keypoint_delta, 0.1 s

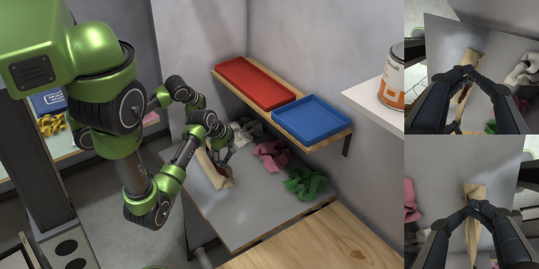R 11 987 1012, 0 100 0, -86 0 -51, 0, tips 0 -5 146, 12 4 147, -12 4 148. L -83 974 1199, 0 100 0, 80 0 59, 0, tips 0 4 146, 12 -5 147, -12 -6 147. Base. Camera 1997, -4 64 77, 100 7 0

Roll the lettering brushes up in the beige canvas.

R500500500504500502496500498t500523487i500482491m500481490 L500500500t500477486i500517491m500519490 B500500500
